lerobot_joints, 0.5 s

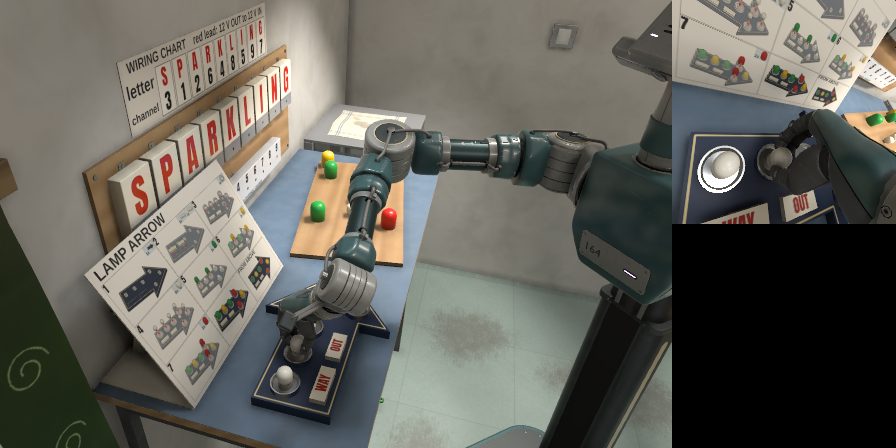R joints 92 31 -108 85 64 -96 130, 608 -193 60, 1 1 -100, 28 -96 -1, 19, tips 15 30 124, 24 64 125, 5 63 125, -10 42 56, -22 42 51. Torso joints 700. Base. Camera 840 417 758, -37 -75 -55, -90 42 3
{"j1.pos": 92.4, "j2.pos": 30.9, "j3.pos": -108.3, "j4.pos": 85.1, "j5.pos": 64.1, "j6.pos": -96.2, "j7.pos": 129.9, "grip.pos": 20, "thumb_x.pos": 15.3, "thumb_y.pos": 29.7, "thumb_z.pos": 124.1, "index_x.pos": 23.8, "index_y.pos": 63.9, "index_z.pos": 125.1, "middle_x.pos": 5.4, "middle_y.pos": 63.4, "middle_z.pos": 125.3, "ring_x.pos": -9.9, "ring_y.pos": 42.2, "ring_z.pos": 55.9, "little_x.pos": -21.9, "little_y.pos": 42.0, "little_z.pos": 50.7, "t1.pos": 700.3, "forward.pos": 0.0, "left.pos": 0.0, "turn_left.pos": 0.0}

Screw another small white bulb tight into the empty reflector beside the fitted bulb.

{"j1.pos": 89.0, "j2.pos": 20.3, "j3.pos": -104.9, "j4.pos": 60.1, "j5.pos": 81.0, "j6.pos": -109.7, "j7.pos": 154.8, "grip.pos": 4, "thumb_x.pos": 16.3, "thumb_y.pos": 49.7, "thumb_z.pos": 118.1, "index_x.pos": 21.9, "index_y.pos": 52.6, "index_z.pos": 121.4, "middle_x.pos": 6.1, "middle_y.pos": 52.9, "middle_z.pos": 121.3, "ring_x.pos": -9.9, "ring_y.pos": 43.2, "ring_z.pos": 55.9, "little_x.pos": -21.5, "little_y.pos": 42.0, "little_z.pos": 50.6, "t1.pos": 701.3, "forward.pos": 0.2, "left.pos": 0.1, "turn_left.pos": 0.0}
